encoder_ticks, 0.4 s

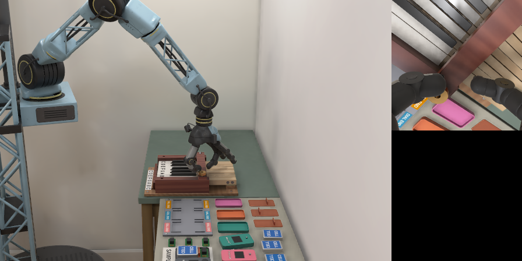R joints 60 51 34 105 -45 38 -19, 592 -370 88, 0 0 -100, 94 34 -1, 28, tips 0 -25 157, 30 124 157, 0 27 160, -30 124 157. Torso joints 582. Camera 5 -2009 833, 30 90 -32, 95 -32 0
2734,2628,2437,3247,1533,2485,1836,28,0,-25,157,30,124,157,0,27,160,-30,124,157,582

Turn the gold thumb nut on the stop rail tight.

2786,2620,2449,3281,1511,2473,1788,32,0,-29,158,30,124,157,0,26,160,-30,124,157,581
